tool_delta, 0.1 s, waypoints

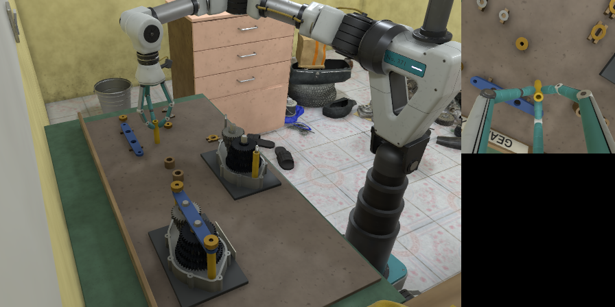R -223 626 1047, 0 100 1, 45 1 -89, 12, tips 0 -12 198, 11 6 199, -11 7 199. Base. Camera 1563, 1 57 82, 100 -1 0

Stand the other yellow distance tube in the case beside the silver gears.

R505505484500500500488t500506498i491495497m509495497 B500500500
